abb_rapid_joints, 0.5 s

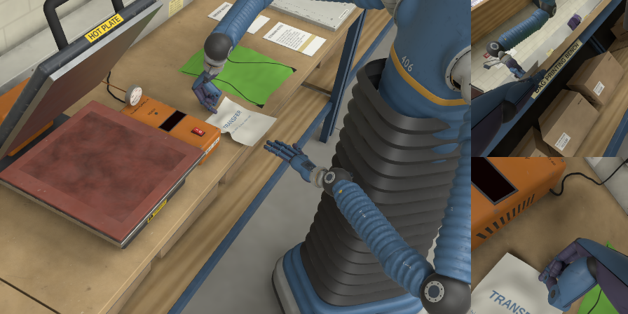R joints 49 59 -64 117 -120 91 -81, 559 -285 868, -34 36 -87, 61 -62 -49, 0, tips 22 47 90, 16 37 140, 7 34 80, -9 31 71. L joints 35 46 -90 128 -5 -27 46, 357 -50 755, 18 -42 -89, -36 81 -46, 31, tips 62 -120 84, 27 -161 111, 4 -172 118, -18 -163 113. Torso joints 457. Camera 1073 1243 2157, -27 -68 -68, -95 28 11
T_ROB_R: MoveAbsJ [49.4,58.8,-63.9,117.4,-119.7,91.4,-80.5], vmax, fine, tool0;
T_ROB_R: g_MoveTo 0.0;
T_ROB_R: Set_thumb [21.6,47.0,90.4];
T_ROB_R: Set_index [16.4,36.9,139.6];
T_ROB_R: Set_middle [6.6,34.1,80.5];
T_ROB_R: Set_ring [-8.7,31.2,71.0];
T_ROB_L: MoveAbsJ [35.4,46.0,-89.7,128.3,-5.3,-26.6,46.3], vmax, fine, tool0;
T_ROB_L: g_MoveTo 31.3;
T_ROB_L: Set_thumb [61.9,-120.3,83.9];
T_ROB_L: Set_index [27.0,-160.7,111.1];
T_ROB_L: Set_middle [3.9,-172.5,117.6];
T_ROB_L: Set_ring [-18.1,-162.7,112.6];
Set_torso [457.1];

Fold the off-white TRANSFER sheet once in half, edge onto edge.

T_ROB_R: MoveAbsJ [48.9,58.7,-63.4,116.9,-116.7,91.0,-81.0], vmax, fine, tool0;
T_ROB_R: Set_thumb [21.9,47.1,90.3];
T_ROB_R: Set_index [14.2,47.4,144.6];
T_ROB_R: Set_middle [6.6,34.2,80.5];
T_ROB_R: Set_ring [-8.8,30.9,71.2];
T_ROB_L: MoveAbsJ [35.1,45.3,-89.4,128.3,-5.5,-27.7,46.5], vmax, fine, tool0;
T_ROB_L: g_MoveTo 31.4;
T_ROB_L: Set_index [27.1,-160.7,111.1];
T_ROB_L: Set_middle [4.4,-171.9,117.8];
T_ROB_L: Set_ring [-18.3,-162.3,113.2];
